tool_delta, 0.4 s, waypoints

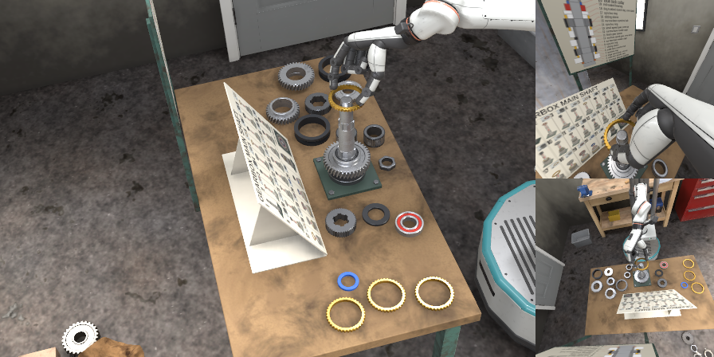R 90 1204 1326, -41 82 -39, -69 0 72, 42, tips 21 23 176, 22 108 178, 9 64 89, -15 61 79, -31 60 72. Camera 1510, -7 75 66, 100 9 0

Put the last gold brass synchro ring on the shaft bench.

R473530461502501497485t502529494i503471494m500500500r500501500l501499501
